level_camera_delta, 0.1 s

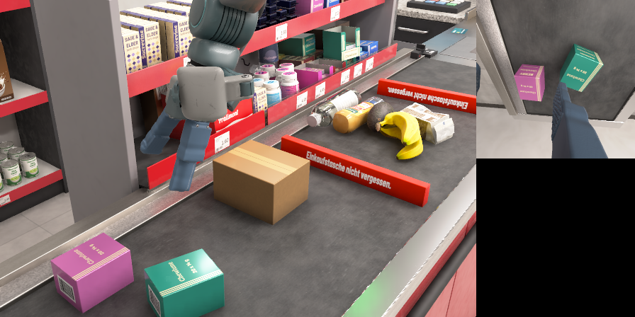R -92 402 685, -28 94 -21, 57 -1 -82, 90. Camera 580, 0 47 88, 100 1 0

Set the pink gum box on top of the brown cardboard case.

R463527489500483501500
